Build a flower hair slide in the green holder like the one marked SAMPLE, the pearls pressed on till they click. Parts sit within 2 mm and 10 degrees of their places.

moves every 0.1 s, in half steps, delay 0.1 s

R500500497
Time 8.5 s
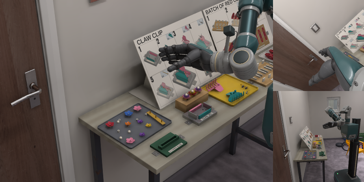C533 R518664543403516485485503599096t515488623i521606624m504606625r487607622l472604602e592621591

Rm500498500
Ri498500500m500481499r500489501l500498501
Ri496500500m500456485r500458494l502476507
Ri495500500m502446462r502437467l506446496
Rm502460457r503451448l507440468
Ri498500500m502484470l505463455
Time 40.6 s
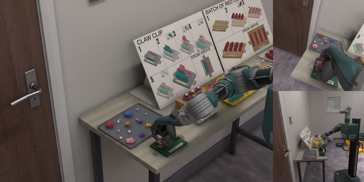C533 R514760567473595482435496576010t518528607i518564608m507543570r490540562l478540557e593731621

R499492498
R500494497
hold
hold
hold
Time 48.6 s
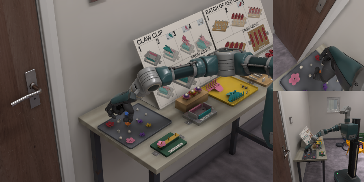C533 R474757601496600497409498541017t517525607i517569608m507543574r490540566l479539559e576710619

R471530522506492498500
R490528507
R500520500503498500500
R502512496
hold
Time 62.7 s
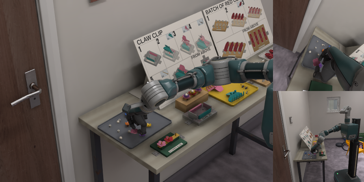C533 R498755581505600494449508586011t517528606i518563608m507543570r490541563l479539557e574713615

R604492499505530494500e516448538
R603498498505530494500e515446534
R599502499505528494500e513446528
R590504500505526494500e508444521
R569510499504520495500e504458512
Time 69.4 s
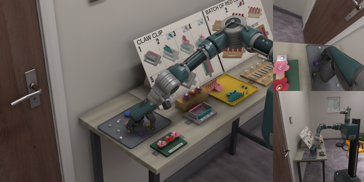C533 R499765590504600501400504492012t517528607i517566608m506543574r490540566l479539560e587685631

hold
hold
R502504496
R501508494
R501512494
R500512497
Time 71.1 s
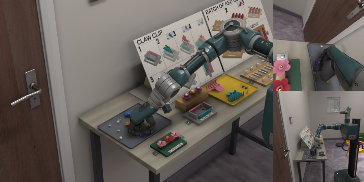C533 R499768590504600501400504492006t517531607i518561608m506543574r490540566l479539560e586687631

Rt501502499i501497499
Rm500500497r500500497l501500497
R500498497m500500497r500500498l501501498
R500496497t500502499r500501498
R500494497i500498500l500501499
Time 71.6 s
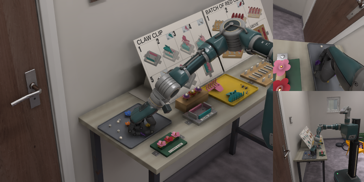C533 R499768590504600501400504492004t518532606i519558607m506543569r490540562l479540556e586687631

R500490497t500502501i500499501m500500505r500500504l500499504
R500484497t500504501i500496501
R500478497i500496501
R500480497t499504500i500495500
R500486497i500496500
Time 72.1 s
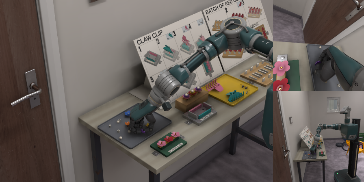C533 R499765590504600500400504492000t518536607i519555608m506543573r490540566l479539559e587686631

Rt500503500
Rt500499499i500499499
Rt501501498i501498498m500500499r500500499l500500499
Rm500500497r500500497l500500498
Rt500503499i500497499l500500497
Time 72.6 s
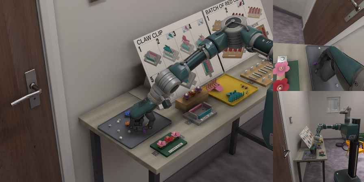C533 R499763590504600501400504492000t518537606i519552608m507543573r490540565l479539559e587685631

Rm500500497r500500497
Rl500501498
R503510498m500501498r499501498
R503520498
R500522497
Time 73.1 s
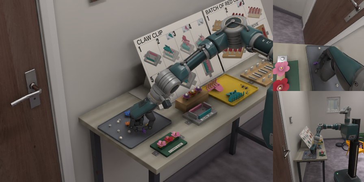C533 R499764590504600501400504492000t517538606i519551608m507544569r490541562l478540556e587685631

R500514497t500502499i500499499
R500506497t500501500i500499500
Rt500499500i500501500
Rt500498500
Rt500497500i500502500
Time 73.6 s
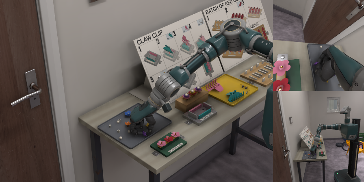C533 R499767590504600501400504492000t517537606i519552608m507544569r490541561l478540555e587687631

R500500497t500497500i499503500
Rt500494501i499507500m500500501r500500501l500500501
Rt500490500i498513500m500499503r500500502l500500502
Rt500493500m500499504r500499503
Rt500498500r500499503l500500502
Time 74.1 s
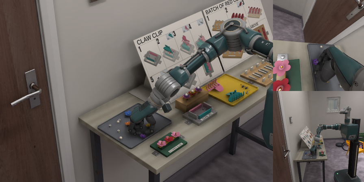C533 R499768590504600501400504492010t517528606i518563608m507544571r490541562l478540557e587687631

Rm500500503r500500502
R500492497r500500502l501500501e500492500
R500484497e500488500
R500478497l501500501e500488500
R502482499l500499501e504486502
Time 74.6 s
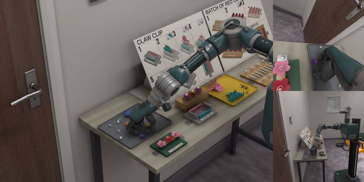C533 R499765590504600501400504492012t517528607i517566608m507543574r490540566l479540559e587685631

R502486499
hold
hold
hold
R499498496500494503500
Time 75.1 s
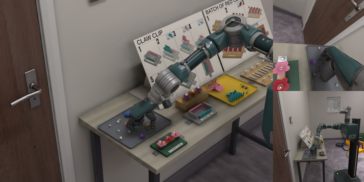C533 R499763590504600501400504492012t517528607i517567608m507543574r490540566l478539559e587684631

R499496496500484503500
R501496494498470501500
R500498493498458501500
R497498492500448503500
R497498492500444503500
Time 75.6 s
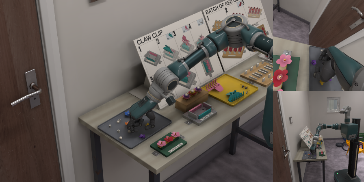C533 R498763589502600500407502464012t517528607i517567608m507543574r490540566l478539559e588685632

R498500491500442503500
R500500490498442504500
R500500490498444504500
R498500491498448504500
R498500491500458503500
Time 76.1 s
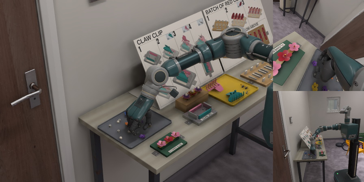C533 R498763587500600499432499427012t517528607i517567608m507543574r490540566l478539559e588695631

R500502493500470503500e485514486
R500506497
R502510499500496500500
R500510497
hold
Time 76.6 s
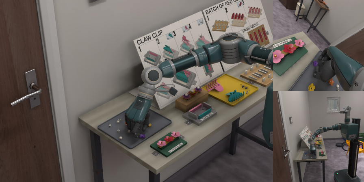C533 R498765587499600498446498416012t517528607i517567608m507543574r490540566l478539559e585700629

R500502497
hold
hold
hold
R500504497502498499500
R502508496
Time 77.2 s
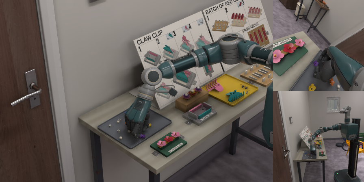C533 R498765587499600498446498416012t517528607i517567608m507543574r490540566l478539559e585700629

R502512496503498500500
R503512498
R502510499
R500508497
hold
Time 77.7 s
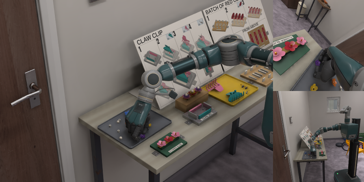C533 R498768587499600500448499415012t517528607i517567608m507543574r490540566l478539559e584702628

hold
Rt500503500i500497500
Rt501505500i501495500
Ri501495500
Ri500495500
Rt500497499i500499499
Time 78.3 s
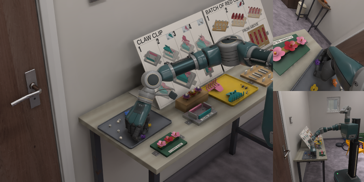C533 R498768586499600500448499415006t518532607i518562608m507543574r490540566l478539559e584702628

Rt500499499i501498499m500500498r500500498l501500499
Rm500500497r500500497l501501497
Rt500502499i500498499m500500497
Ri500498499m500500497r500500497l500500498
Rm500500497r500501498l500500498
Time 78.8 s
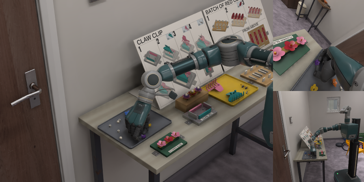C533 R498768586499600500448499415006t518531606i518560607m507543571r490540563l479540557e584702628

R500498497t500501500i500498499r500501498
R500494497
R500490497
R502482499i500498500
R502478499
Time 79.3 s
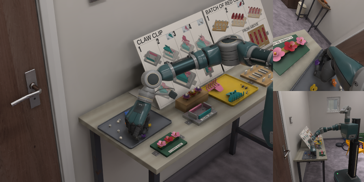C533 R498767586499600500448499415005t518532606i518560607m507543569r490541561l478540555e584702628

R500480497
R500486497
R500492497t500502499i501497499
hold
hold
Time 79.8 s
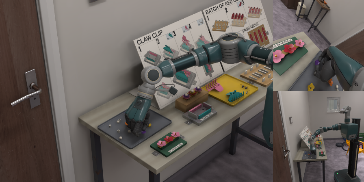C533 R498763587499600500447499415005t518532606i518559608m507543569r490541561l478540555e585700629

hold
R504486495502506499500
R507472492503514498500
R512466489505528496500e507454512
R517470482508542494500
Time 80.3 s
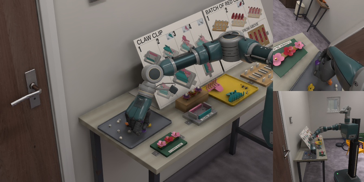C533 R498761586500600501444501417004t518532607i519559608m507543569r490541561l478540555e586697630

R520476480510552493500
R522484476510558493500
R522490476508560491500
R524492475508560491500
R523496478510560490500
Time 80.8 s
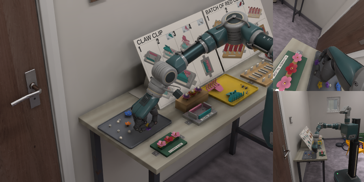C533 R503756582508599507413510451004t518532607i519559608m507543569r490541561l478540555e586679630

R523498478511562492500e472456469
R520498477511562492500e469464466
R520500477511560492500e465478464
R523500478510560490500
R523500478508560491500e470508473
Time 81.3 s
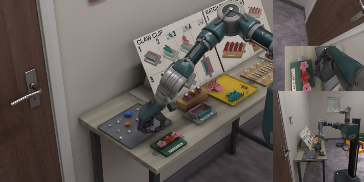C533 R510755576520598509402519509004t518532607i519559608m507543569r490541561l478540555e578667621

R522500479510560493500e467514470
R522502479511560492500
R520502480511558492500
R520504480510552493500
R516506485508540494500
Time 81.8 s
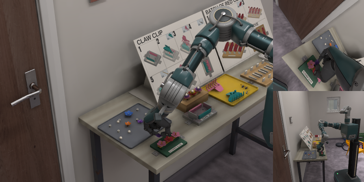C533 R516755571530595503422522558004t518532607i519559608m507543569r490541561l478540555e569669612

R512508489505528494500
R505510494502516496500
R502510496
R502508499
R502504499
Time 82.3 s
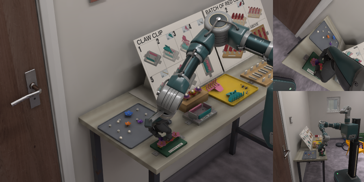C533 R518758569533594500435523572004t518532607i519559608m507543569r490541561l478540555e567671609

Ri500498500
hold
hold
hold
hold
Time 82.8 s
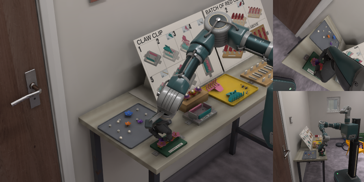C533 R518758570533594500434523572004t518532607i518560608m507543569r490541561l478540555e567672609

R500500500
R498502501
R498504501
R500506500
R500506497
R500506497
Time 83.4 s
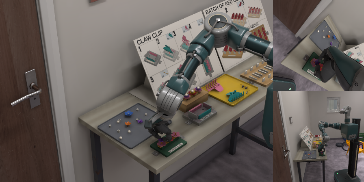C533 R518759570533594500434523572004t518532607i518560608m507543569r490541561l478540555e567672609

hold
hold
hold
hold
hold
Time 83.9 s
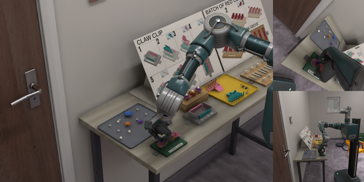C533 R518760570533594500434523572004t518532606i518559608m507543569r490541561l478540555e566673609

R502498499
R502496499
R500494497
R500492497
hold
R502496499
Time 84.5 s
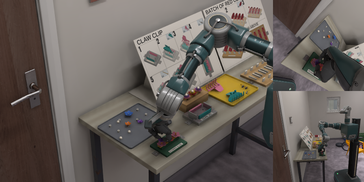C533 R518759570533594500434523572004t518532607i518560608m507543569r490541561l478540555e567672609

hold
hold
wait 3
R500498497510500497500
R501498494518502494500
R500498493521504492500
